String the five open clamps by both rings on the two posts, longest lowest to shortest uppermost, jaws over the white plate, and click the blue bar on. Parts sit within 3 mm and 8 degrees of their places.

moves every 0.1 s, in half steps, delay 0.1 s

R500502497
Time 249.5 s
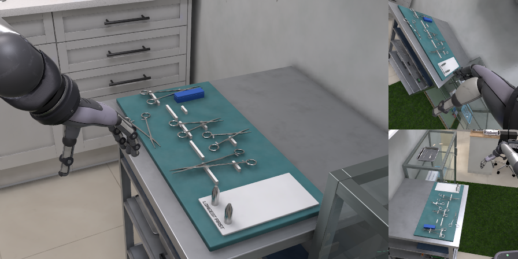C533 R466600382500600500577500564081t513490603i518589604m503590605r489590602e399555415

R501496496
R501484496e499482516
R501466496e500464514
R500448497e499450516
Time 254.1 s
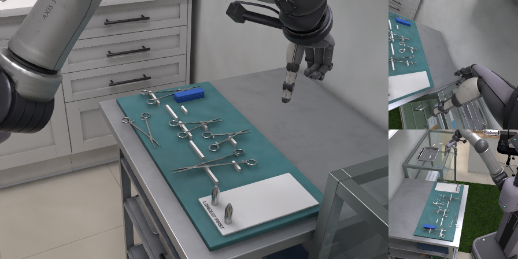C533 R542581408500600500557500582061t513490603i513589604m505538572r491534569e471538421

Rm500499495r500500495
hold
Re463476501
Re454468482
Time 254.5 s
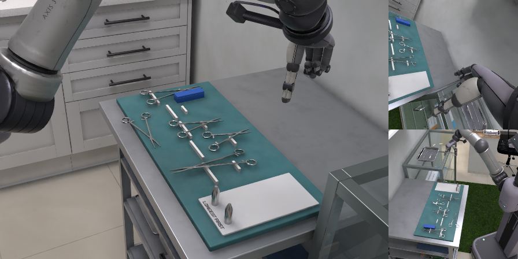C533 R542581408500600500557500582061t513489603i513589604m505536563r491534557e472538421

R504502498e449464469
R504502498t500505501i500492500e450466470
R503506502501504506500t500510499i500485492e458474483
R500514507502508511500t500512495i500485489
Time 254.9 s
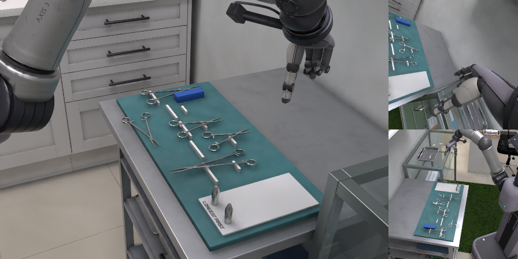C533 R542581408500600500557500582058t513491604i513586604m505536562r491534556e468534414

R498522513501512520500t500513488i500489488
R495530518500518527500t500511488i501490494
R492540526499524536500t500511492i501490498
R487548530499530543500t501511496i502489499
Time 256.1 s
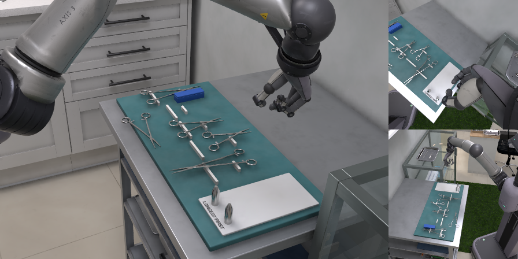C533 R532602422440580507575552541009t514522591i515551591m505536562r491534555e477545429

R479556527470544535500t501504500i500501500m500501500r500500501
R480554525468542531500t500503499i500497499r500501500
R479554522466542527500t500498502i499505502m500500501r500500501
R481552521464540524500
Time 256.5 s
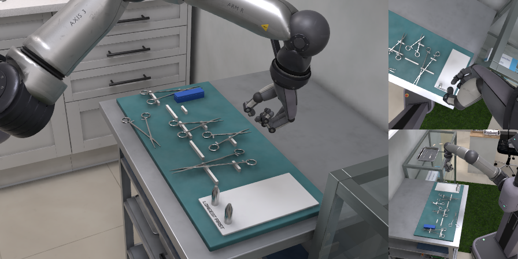C533 R527611427427567512568572512003t515527590i515550590m505537562r491534555e479552439

R482552519462540520500
R483550517461538517500t500499500e468540570
R484548516460538511500e465542571
R485546514460536508500
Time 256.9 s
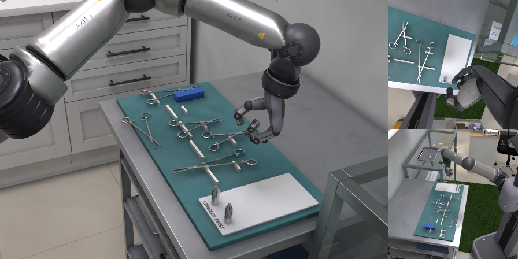C533 R523619431422561516558579480005t515527591i515552591m505536562r491534556e479560448

R485546514461536504500
R486544512460534501500
R488542511459534496500
R489540512460532491500
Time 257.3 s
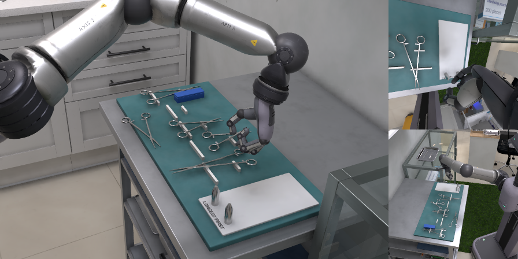C533 R520627434424562518547573450005t515526590i515552591m505536562r491534556e476568456

R491538513462530488500
R495536514463528486500
R495532514464528482500
R497528515466526479500e437540548
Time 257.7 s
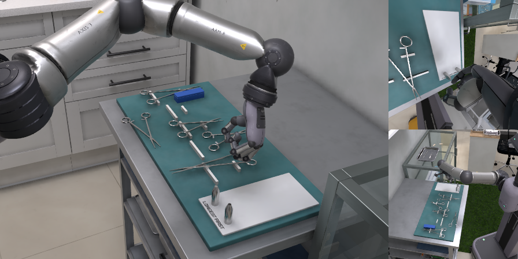C533 R518633436431571516540556427005t515526590i515552591m505536562r491534556e472576463

R497526518468524475500
R499522519471524472500
R501520520473524469500
R502520521474522467500
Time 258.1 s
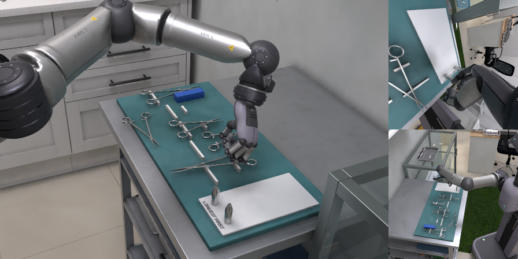C533 R518637438442580512535538414005t515526590i515552591m505536562r491534556e465583468

R503520524478520465500e429518531
R502520526482520463500e433476522
R502520528484520460500e441428507
R504518532489518460500e447412499
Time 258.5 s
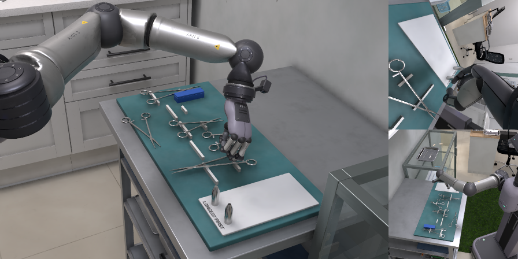C533 R519641443462592505527516405005t515526590i515552591m505536562r491534556e458586472

R505518535493516461500e452424496
R503518534495514465500e456442496
R503516531497512469500e458456497
R502512526500510476500e461466500
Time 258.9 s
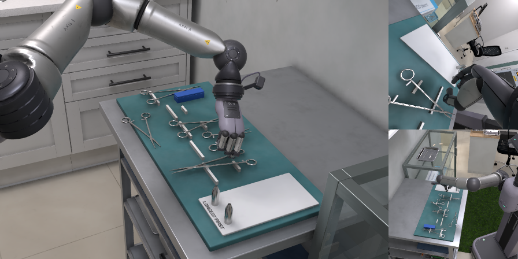C533 R520644448484599502520505402006t515526590i515552591m505536562r491534556e454574471

R502510518501508481500e466476500
R501508513502504487500e469482503
hold
hold
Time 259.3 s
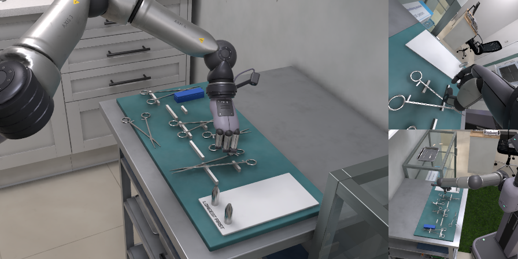C533 R520646452497600502515503401006t515526590i515552591m505536562r491534556e452570470

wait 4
R502504497
hold
hold
hold
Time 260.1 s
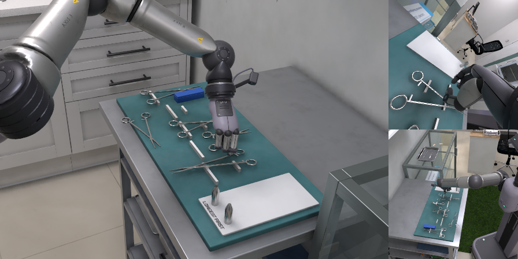C533 R520646453498600503515503401006t515526590i515552591m505536562r491534556e452569470

R503510500
R503518502499502502500e485498504
R503530507e492498501
R501538508498500503500e497500500
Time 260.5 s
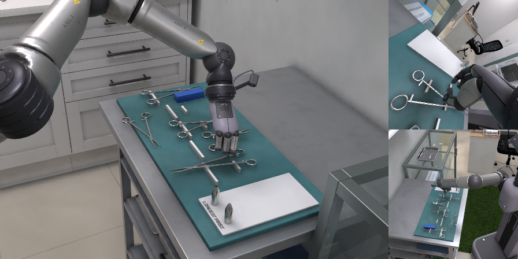C533 R520647453498600502515503401006t515526590i515552591m505536562r491534556e453569470

R501536508e494500501
R501530506499500502500e492498501
hold
R502510501
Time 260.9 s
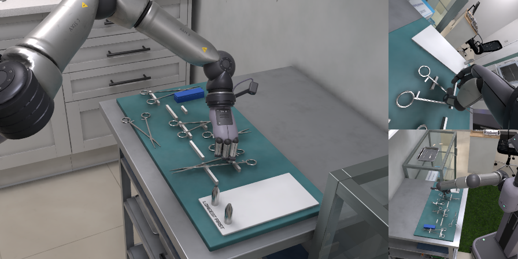C533 R520652454497600501515502401006t515526590i515552591m505536562r491534556e456570469

hold
hold
hold
R501510498500498497500
R500520500499498494500e474498509
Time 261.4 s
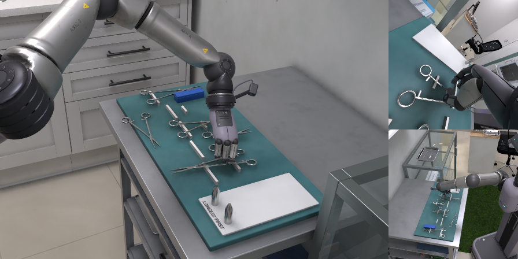C533 R520653454497600501515502401006t515526590i515552591m505536562r491534556e457571468

R500526500e480500508
R500526500e485496504
R501522498e488496504
R501518498e489492502
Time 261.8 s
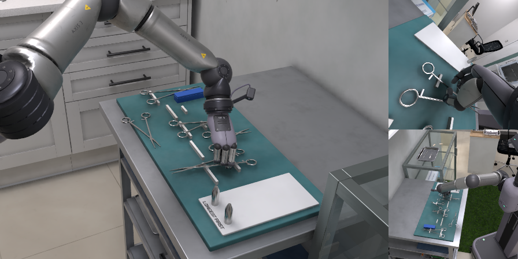C533 R520656454499600501515501401006t515526590i515552591m505536562r491534556e457571469

R501514498e487490501
R501510498e487488501
Re483488503
hold
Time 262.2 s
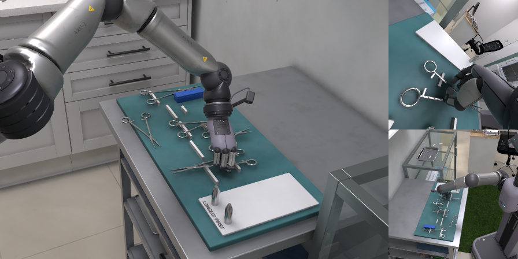C533 R520659454499600500515501401006t515526590i515552591m505536562r491534556e459571468

hold
Rt500505500i500496500
hold
Ri501495500
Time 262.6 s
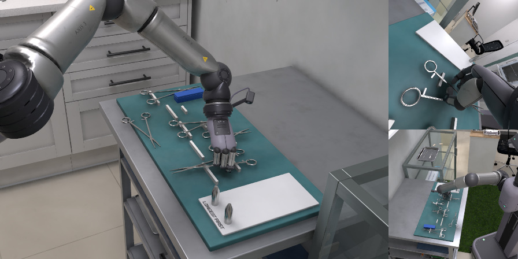C533 R520659454499600501516501401002t515528590i515551592m505536562r491534556e460571467

Rt500503500i501495500
Ri501495500
Rt500503500i500495500
Rt500499500i500499500
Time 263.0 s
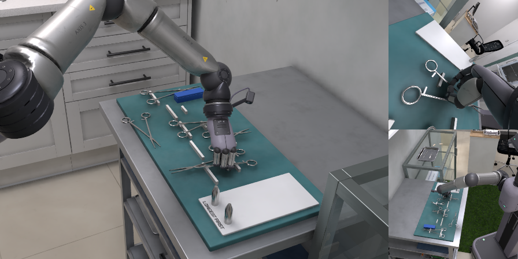C533 R520659454499600501515501401000t515532591i516546592m505536562r491534556e460571467

Rt501505496i501495496m500500499r500500498
Rt501512492i502489491m500500497
Rt502515490i503486489r500500497
Rt502514492m500500497
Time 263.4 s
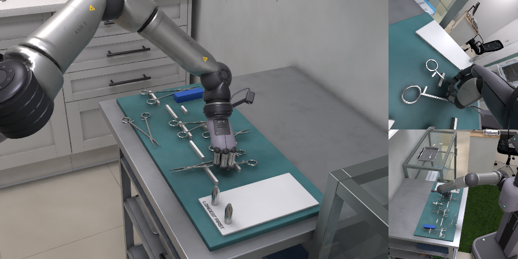C533 R520659454499600501515501401000t515533589i517544591m505536561r491534554e460571467

Rm500500497r500500498
Rt503514492i503486491r500500498
R501500498m500500497r500500498
R501496498r500500498
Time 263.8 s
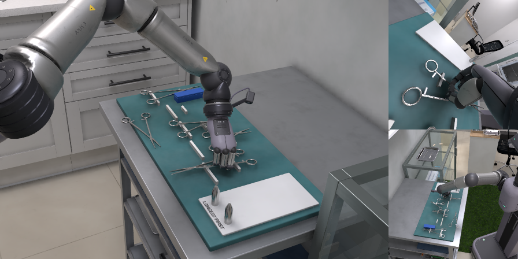C533 R520659454499600501515501401000t514534589i516544591m505536557r491534552e460571467

R502484497e481474496
R505468493i503487490m500500498r500501498e482456487
R510450482500496500500e487440476
R518434471500492500500e482432473
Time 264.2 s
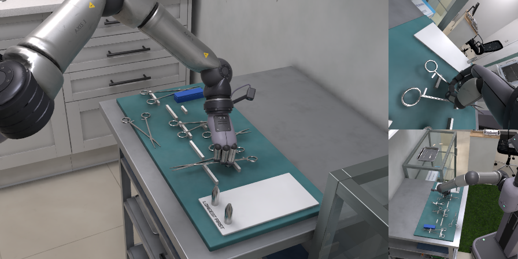C533 R521655454500600501516501401000t514533589i516543591m505536555r491534549e460568466

R531438463502478501500m500501499r500501498
R547452465502460501500
R558474473503442502500
R566490483503430502500
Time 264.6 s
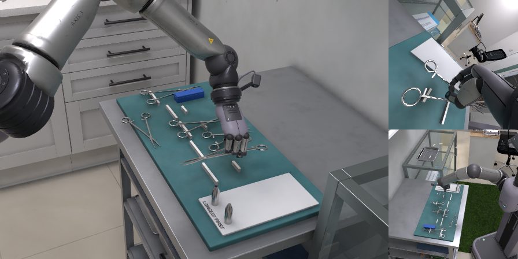C533 R526645448499600501530501405000t514533589i516543591m505537553r491535547e462558460

R565498492505422503500
R559502495505420503500
R552502500505420503500
R547502503505420503500
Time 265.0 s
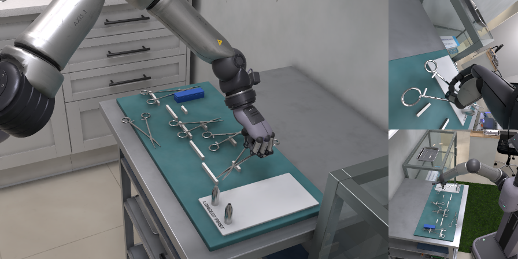C533 R535645447496600502564504423000t514533589i516543591m505537553r491535547e466554454

R539502508503418502500
R531502507502418504500
R524502507502420504500
R517502507502420504500
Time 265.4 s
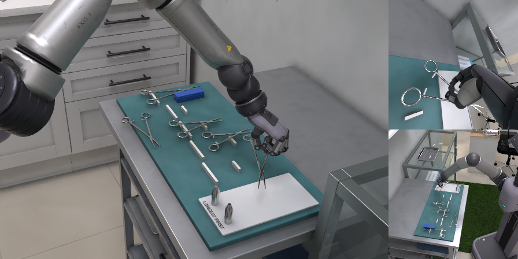C533 R542645448493600501594507467000t514533589i516543591m505537553r491535547e472550445

R509504504501420506500
R502502504501418506500
R497502500501420506500
R492502497501420506500
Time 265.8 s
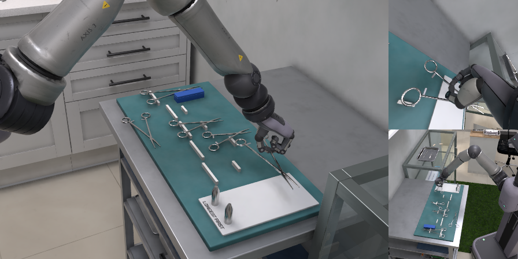C533 R543645449490599497599511514000t514533589i516543591m505537553r491535547e480547428

R487502491499420504500
R483502486499418504500
R479500481497418505500
R476500476497418505500
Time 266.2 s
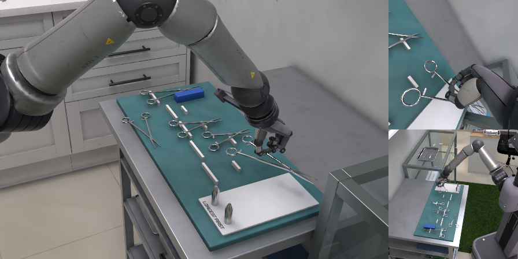C533 R541645447490599491581514556000t514533589i516543591m505537553r491535547e487549403

R475502470497420505500e495526421
R473504466496424502500e484490474
R473504462496426502500e478462511
R474502457496424502500e477456523
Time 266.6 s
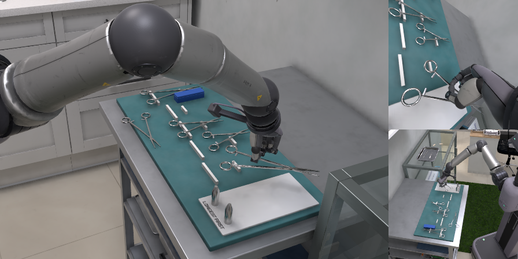C533 R536645442493599485548517586000t514533589i516543591m505537553r491535547e488558384

R475502448496422502500e477458523
R477502442497422500500e479462519
R479502443497428500500e480466518
R485502455497442500500e483470517
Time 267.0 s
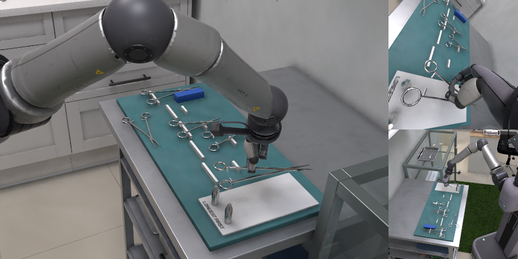C533 R531645433500598481506519598000t514533589i516543591m505537553r491535547e486554386

R490502469497460500500e486474517
R498502482498478499500e485476514
hold
hold
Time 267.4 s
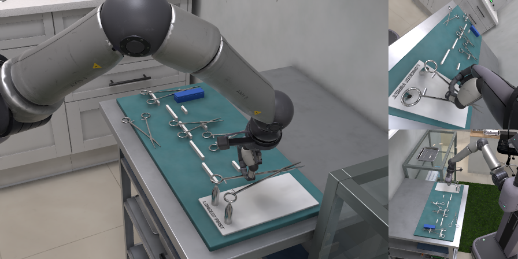C533 R529645428505598480484521597000t514533589i516543591m505537553r491535547e486553387

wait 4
R504504501
hold
hold
R504502501
hold
hold
R503504500498500499500i503486489r500501500
R503506500497500498500e488474524
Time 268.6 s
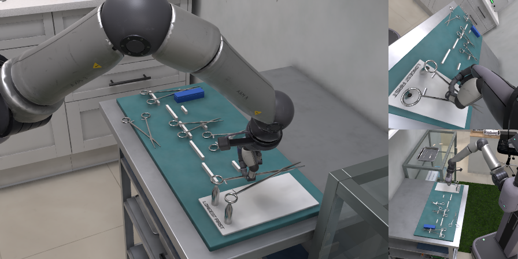C533 R529645428505598480484521596000t514533589i516543591m505537553r491535547e486553387

R503512500494502498500e487470532
R503516500492502497500e490472539
R503522500e492478536
R504528498497502498500e495484531
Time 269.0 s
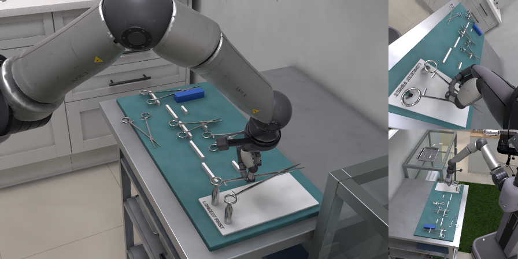C533 R529646428506597477485524596000t514533589i516543591m505537553r491536547e486552391

R504536498500502497500e498492523
R504542498502502497500e502500511
R503548500507500497500e504506498
R503546500508500496500e505510489
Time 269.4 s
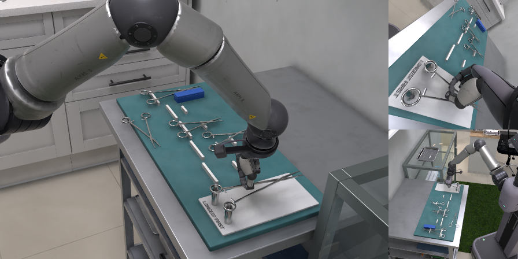C533 R529651427507597475486525596000t514533589i516543591m505537553r491536547e488553393

R503536500
R503524500504500498500t503511494i503489492
Rt501504498i501496497
Rt500499500i500501500
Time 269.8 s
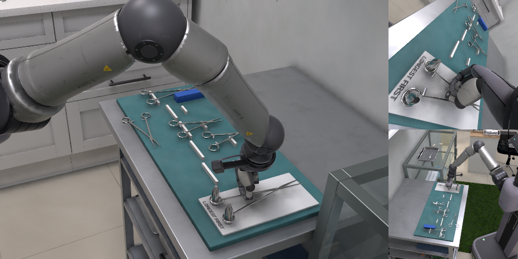C533 R529657427509597479487522597000t514533589i516543591m505537553r491536547e490557391

R503504500t500498500i500502500
Rt500496500i500503500
Rt500496500i500504499
Rt500495501i499507500m500499504r500499504
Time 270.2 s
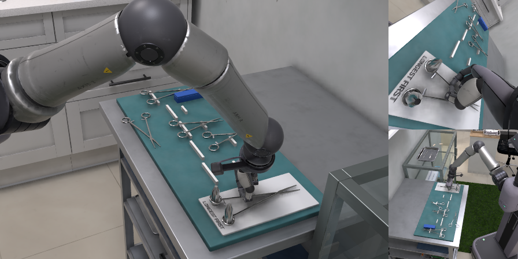C533 R529658428509597479487522597000t514531590i516546592m505537553r491536547e490558390

Rm500499506
Rm500499506r500499504
Rm500500505r500499504
Rr500499504
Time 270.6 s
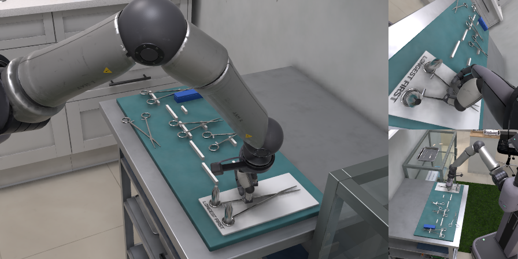C533 R529658428509597479487522597005t514526591i515552592m505536559r491535551e490558390

hold
hold
R504498501m500500501r500500501
R504490501
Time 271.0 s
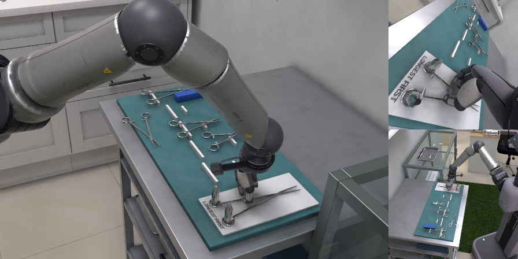C533 R529658428509597479487522597006t514526591i515553592m505536562r491534555e490558390

R504470501
R502452504e466446520
R497444522501500498500e459436535
R491446545502500494500e457436543
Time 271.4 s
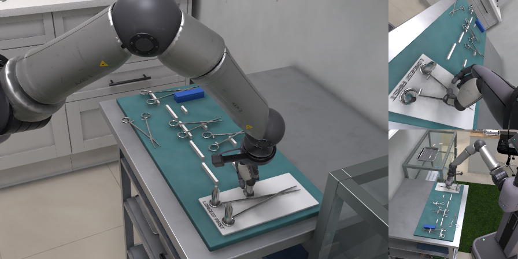C533 R529652428509597479487522597006t514526591i515553592m505536562r491534555e488555391

R480462577504500491500e462444551
R474478604504502488500e469454559
R469490620505502486500e475462568
R466496628505502486500
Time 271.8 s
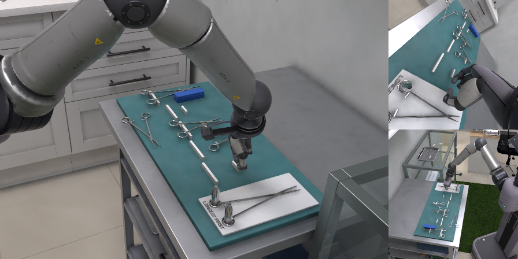C533 R526646441515597481489521597006t514526591i515553592m505536562r491534555e484548398

R465498630506502485500
R464500628506502485500
R464500628504502483500
R464498628504502483500
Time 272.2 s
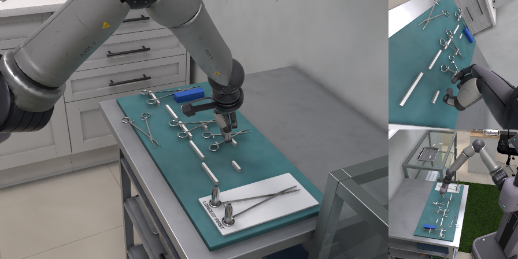C533 R521645461522596482492520598006t514526591i515553592m505536562r491534555e483545410

R464498628506502485500
R465498627506502485500
R465498622505500486500
R467500614505500486500
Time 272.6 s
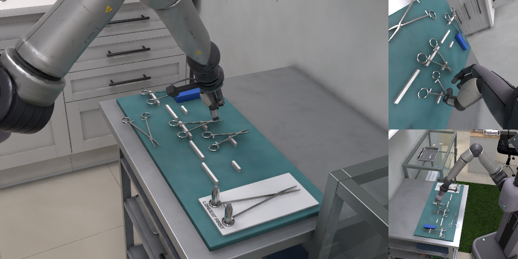C533 R514644485532593484495519598006t514526591i515553592m505536562r491534555e478544426

R473500591504500488500
R482500563
R491500533
hold
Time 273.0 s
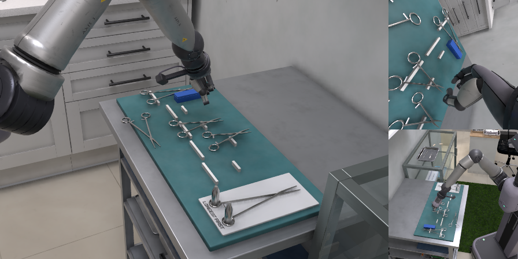C533 R510644500538591485497518598006t514526591i515553592m505536562r491534555e471546440

hold
hold
R501502498
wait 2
R501500496
hold
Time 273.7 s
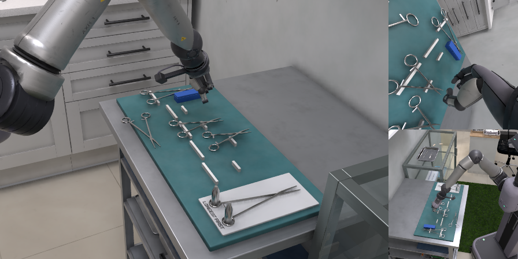C533 R510644501538591485496517598006t514526591i515553592m505536562r491534555e471546441

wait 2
R501502498
hold
B500501500
B502508500
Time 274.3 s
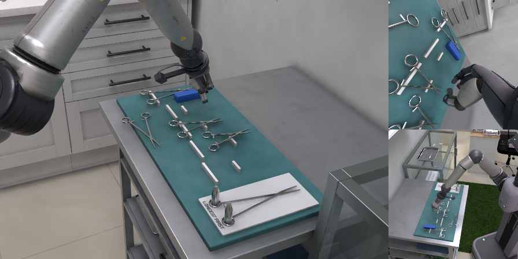C533 R510644501538591485496517598006t514526591i515553592m505536562r491534555e470546441

B506520500
B511534499
B515545499
B517552499
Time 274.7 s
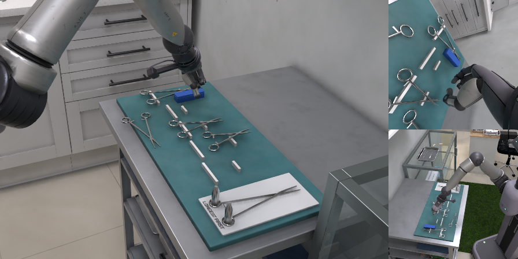C533 R503643509538591485497517598006t514526591i515553592m505536562r491534555e465546448

B517555499
R491492491501500498500 B517554499
R484488489 B515549500
B512540500
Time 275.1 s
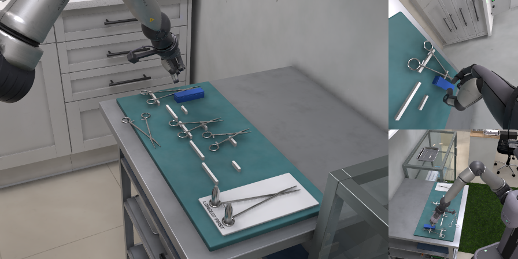C533 R491644528537592485497518598006t514526591i515553592m505536562r491534555e449544467

B508528500
B504514500
hold
hold
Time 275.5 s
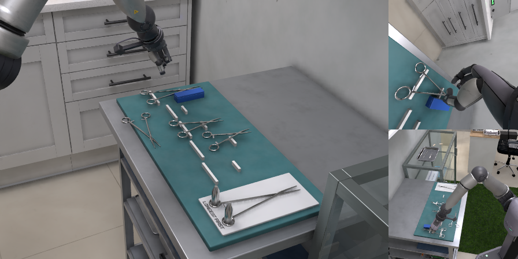C533 R482644538538591485497517598006t514526591i515553592m505536562r491534555e440544477

hold
hold
hold
hold
